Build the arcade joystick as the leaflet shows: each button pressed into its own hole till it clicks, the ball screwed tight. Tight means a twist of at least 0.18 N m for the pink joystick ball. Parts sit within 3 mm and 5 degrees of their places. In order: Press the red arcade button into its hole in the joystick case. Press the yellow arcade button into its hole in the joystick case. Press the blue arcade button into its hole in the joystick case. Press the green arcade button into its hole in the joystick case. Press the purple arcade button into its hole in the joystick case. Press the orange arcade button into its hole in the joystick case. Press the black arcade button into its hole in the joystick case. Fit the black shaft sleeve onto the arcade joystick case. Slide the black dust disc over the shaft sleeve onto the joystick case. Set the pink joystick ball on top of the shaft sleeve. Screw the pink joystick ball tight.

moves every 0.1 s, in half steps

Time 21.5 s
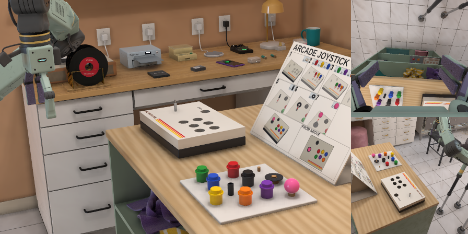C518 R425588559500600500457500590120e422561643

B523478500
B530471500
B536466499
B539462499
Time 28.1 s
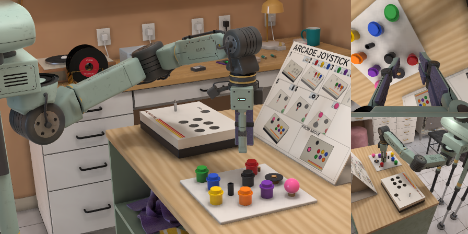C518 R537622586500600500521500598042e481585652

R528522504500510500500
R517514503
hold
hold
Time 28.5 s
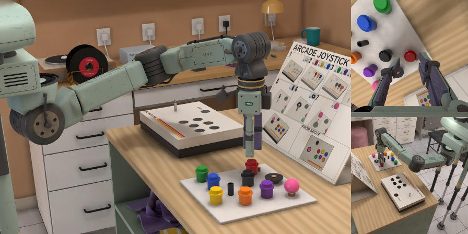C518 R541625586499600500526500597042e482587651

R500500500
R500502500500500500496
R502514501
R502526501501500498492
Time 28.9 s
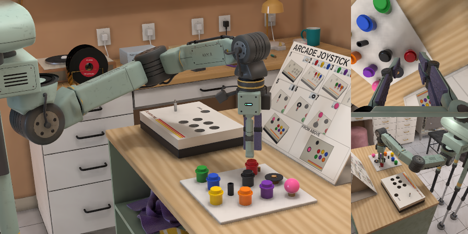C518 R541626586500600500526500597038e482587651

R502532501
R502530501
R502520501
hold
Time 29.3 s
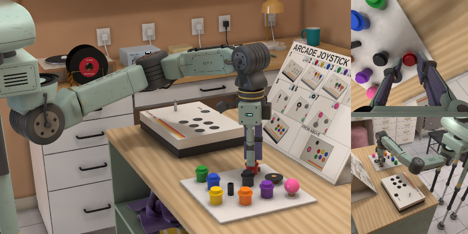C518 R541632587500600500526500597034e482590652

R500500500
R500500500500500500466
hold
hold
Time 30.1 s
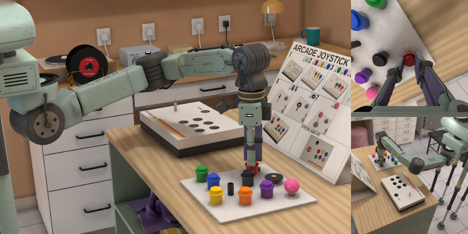C518 R541632587500600500526500597023e482591652

hold
hold
hold
R500482500e496484500
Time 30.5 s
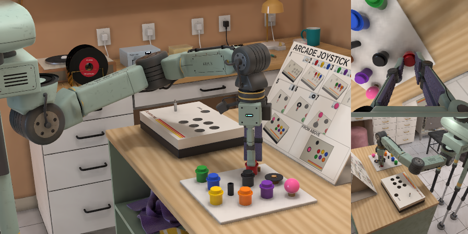C518 R541632587500600500526500597023e482591652

R499460502
R497432505500502500500e490450494
R494418513e482434495
R483426541500506500500e469448519
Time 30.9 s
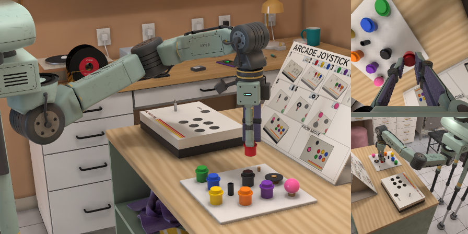C518 R540618589500600500527500596023e480581651

R471448572499510502500e456474548
R465474594499512502500e448498567
R462492601500512500500e442506572
R458500604502514501500e438512572
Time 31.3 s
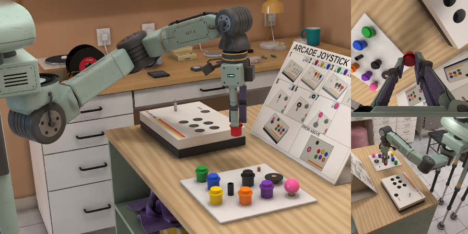C518 R533613608501600500535500594023e470578664

R457500605501514503500e431498565
R459500602501514503500e423486558
R461500603502514501500e424492553
R460502600500514500500e427510551
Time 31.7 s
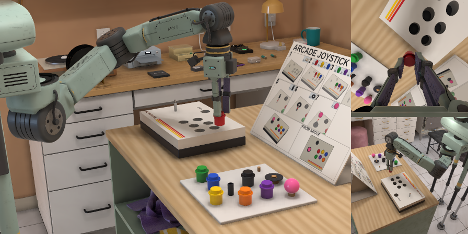C518 R524613630501600500545500590023e454578677

R460502600499514502500e432514544
R460500605502514501500e420492537
R460500605502512501500e421488531
R460502598502512501500e431502527
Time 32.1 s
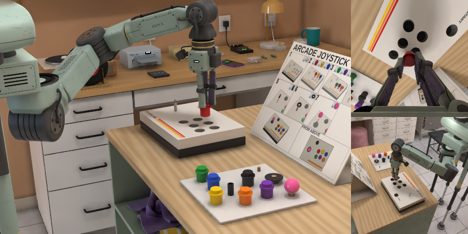C518 R516613649500600500552500585023e438578685

R466508587500512500500e442514525
R476518561500508500500e455504514
R487528532e468490506
R496522510502502501500e487488499
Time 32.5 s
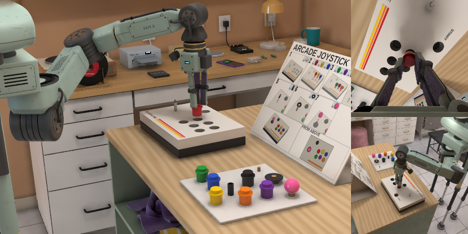C518 R511617662500600500557500582023e428579688

hold
hold
hold
R501504498
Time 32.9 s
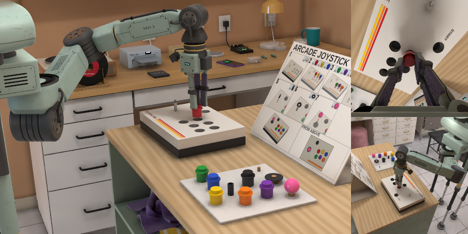C518 R511618662500600500558500582023e427578688

R503510499
R503518499
R500522500
R500526500
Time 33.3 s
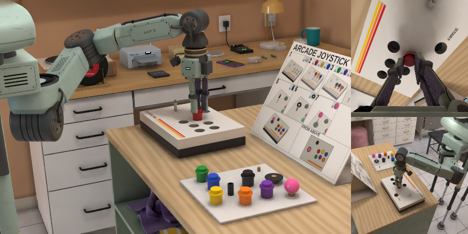C518 R511621662500600500558500582023e427580689

R500528500
R500528500
R500524500
R500520500
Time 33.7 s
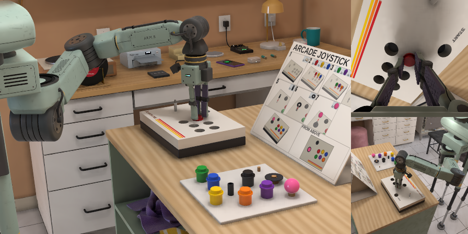C518 R511626662500600500558500582023e427583690

R500518500e496502502
R500520500
R500518500
R500506500
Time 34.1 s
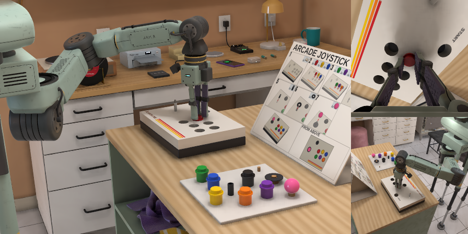C518 R511626662501600500558500582023e427582690

R500496500
R500494500
R500492500
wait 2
R500492500500500500510
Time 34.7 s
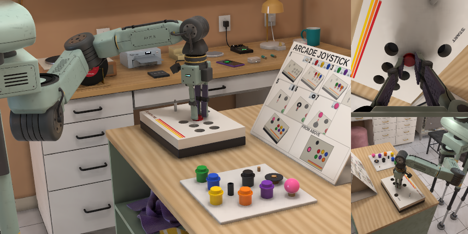C518 R511626662500600500558500582023e427582690

R500492500500500500509
hold
hold
R500494496
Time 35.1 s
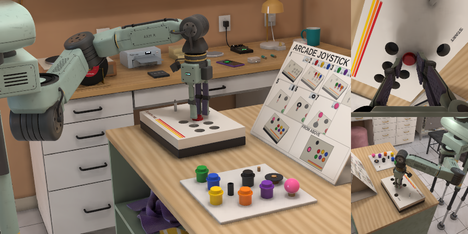C518 R511625662500600500558500582032e427582690

R501476491
R501468468500502500500
R503476428500506500500e523478486
R505490399500510500503e538478481
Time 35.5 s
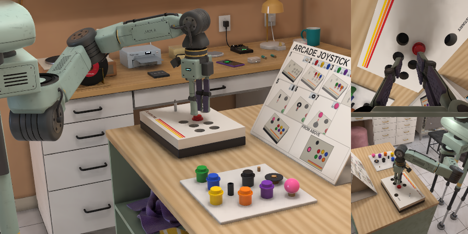C518 R512620652500600500560500580032e430579688

R505498387500512500500e547482478
R504500384499512502500e552482474
R504500382499512502500
R505500387498510499500
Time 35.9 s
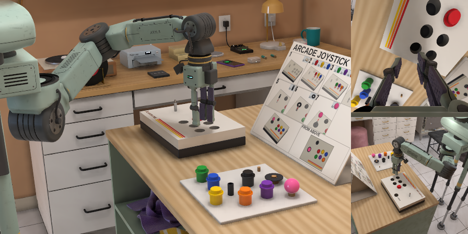C518 R513619628500600501566500575035e441574682

R505500383498510499500e562486461
R505500383498510499503e565480453
R503500386500512500500e565482449
R504500384500512500503e576504447
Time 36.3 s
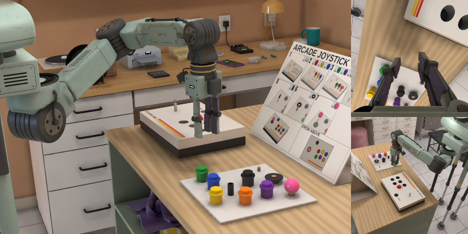C518 R514619606500600501571499570038e455571673

R506500386498510499500e581520443
R504500384497510501500e576512437
R504500384497512501500e565494427
R504500384498512499500
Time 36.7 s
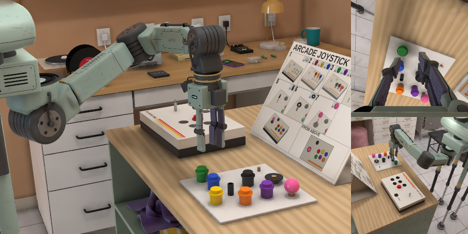C518 R515619582500600500577500564039e470572659

R505500383498512499503
R505506387500510500500
R505518394500508500500e545498415
R504526411
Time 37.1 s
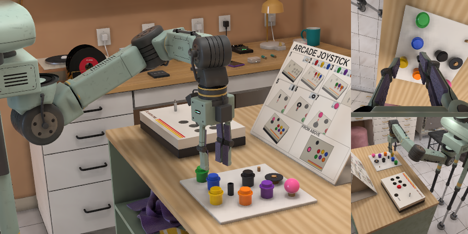C518 R516622556499600501582500558042e482572640

R502528437498502499500
R502522463
R501512487
hold
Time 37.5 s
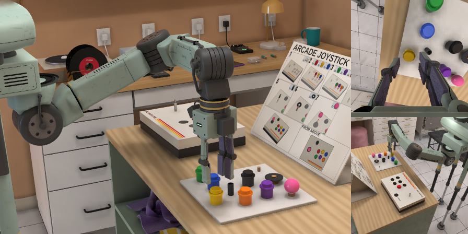C518 R517625549499600500582500557042e486573633

hold
hold
R500512500498500499496
R500526500500500500492
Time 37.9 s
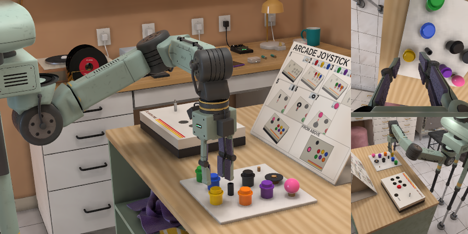C518 R517627549500600499582500558039e486574634

R500532500500500500500
R500530500
R500518500
hold
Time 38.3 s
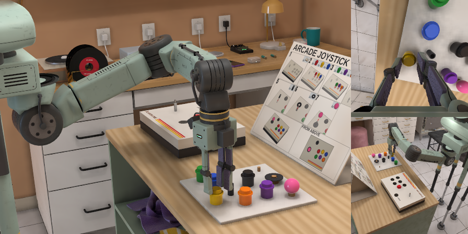C518 R517632549500600500582500557034e487577634

R500500500
R500500500500500500466
hold
hold
hold
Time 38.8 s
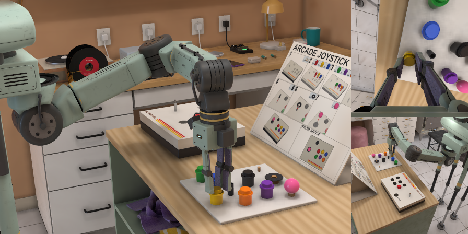C518 R517632549500600500582500557024e487577634

hold
hold
hold
hold
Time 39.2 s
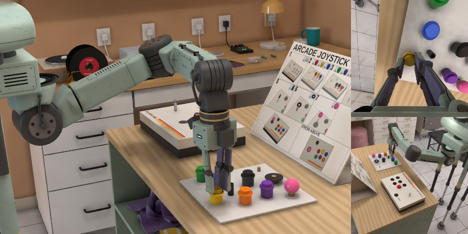C518 R517632549500600500582500557023e487577634

hold
hold
R500482500e494484498
R499462502
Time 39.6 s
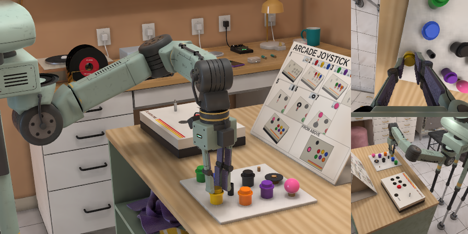C518 R517631549500600500582500557023e486576634

R500432504
R500416514500502500500e497492501
R501426543500504500500e491500525
R503450578502506501500
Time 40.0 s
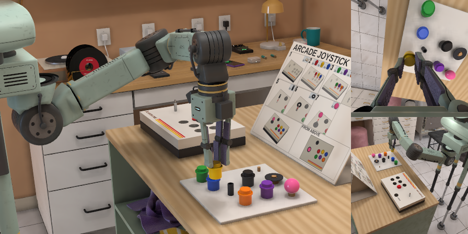C518 R517616553500600499583500556023e485573636

R502474601502508501500
R503492608502508501500e460508581
R503500611502508501500e449500584
R503500608502508501500e446502577
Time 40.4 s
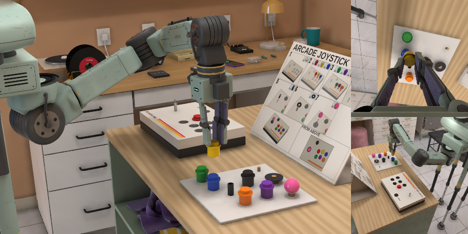C518 R517613575500600499586500552023e476574653

R502500610500508500500e449512574
R502500610502508501500e450518568
R503500611502508501500e451522563
R504500606502508501500e450522556
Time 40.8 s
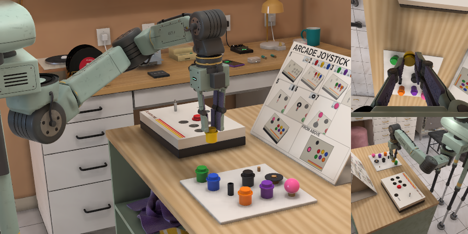C518 R517612598500600499589500546023e465577667

R504502609500508500500e442510554
R503502611500510500500e436500549
R503500608503510499500e432484540
R503500608503508499500e439488533
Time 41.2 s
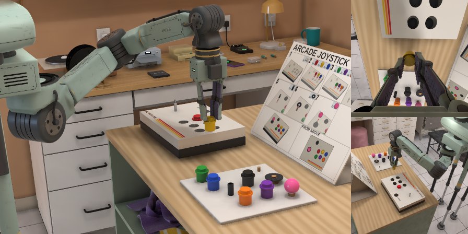C518 R518613621500600499592500540023e452578678

R503498611502508501500e447502531
R503500608500508500500e456516529
R503502604500508500500e453500522
R501506595503506499500e453484515
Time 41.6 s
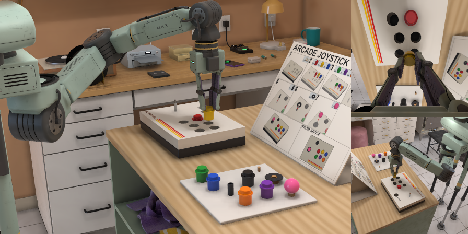C518 R518613644500600499594500535023e442579684

R501518567503504499500e469494511
R501528532e486512510
R501522510500502500500e496514507
R501508503e499504502
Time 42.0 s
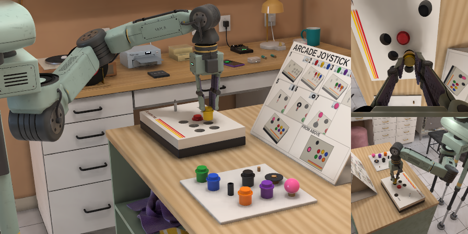C518 R518617653500600500595500533023e437579686

hold
hold
R499506497
R499512497
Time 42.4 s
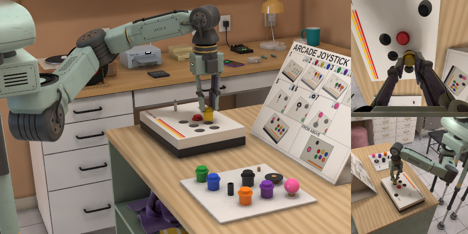C518 R518617653500600500595500532023e437580686

R501518498
R501520498
R500526500
R500530500
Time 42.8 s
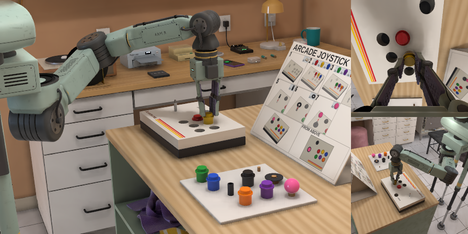C518 R518622653500600500595500532023e437582687

R500530500
R500526500
R500518500e499504502
R500520500e500500500
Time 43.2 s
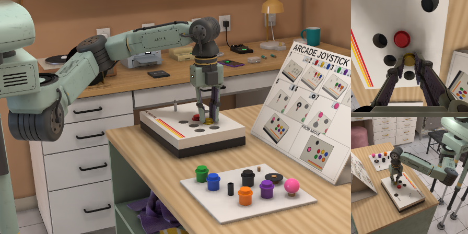C518 R518625653501600500595500532023e437584687

hold
R500518500
R500508500
R500496500
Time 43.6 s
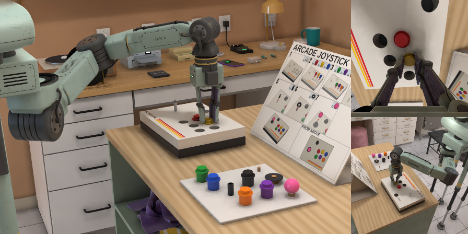C518 R518625653501600500595500532023e437583687

R500494500
hold
hold
R501494498500500500510
R500494500500500500509
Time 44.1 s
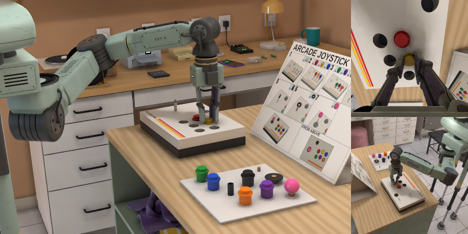C518 R518625653500600500595500533024e437583687

hold
hold
R502492497
R501476491
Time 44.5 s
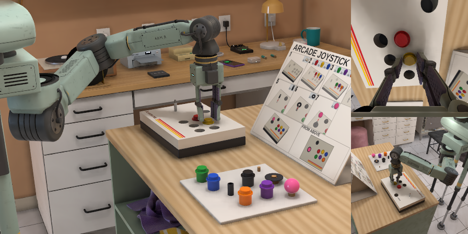C518 R518625653500600500595500532032e437583687

R499470468500504500500
R497478434502508501500e522478483
R496490405502510501503e536480477
R497496389500510500500e542484475
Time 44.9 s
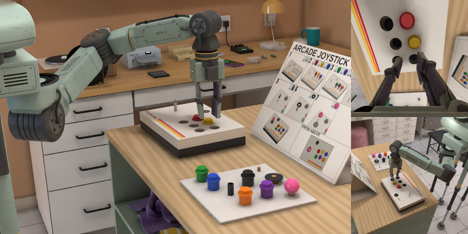C518 R518619640500600500596500528032e442579684

R496500386498512499505e549488472
R497500389500512500500e549484467
R497500389500512500500e555486461
R497500389499512502500e556488457
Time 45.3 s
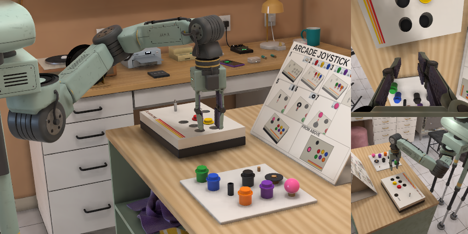C518 R517619617500600501598500520037e453576677

R497500389497510501500e556488453
R496500386498510499500e558486446
R495500388498512499504e558488442
R496500391500512500500e558490438
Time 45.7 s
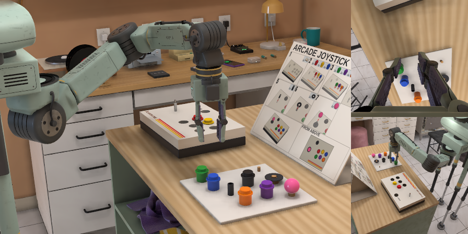C518 R517619593500600500599500512038e465573665

R498508395500510500505e555494435
R498518395498508499500e552496433
R498528413498506499500e541504446
R498528440e531510463
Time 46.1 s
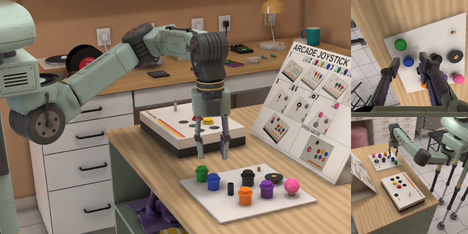C518 R516622574500600501600500506042e476572652

R499520468e517508480
R499510487e504500493
hold
hold
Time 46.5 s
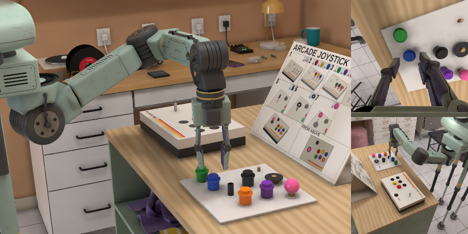C518 R516625567500600500600500505042e478572649

R502498501
R502506501499500502496
R500520500
R500530500500500500492
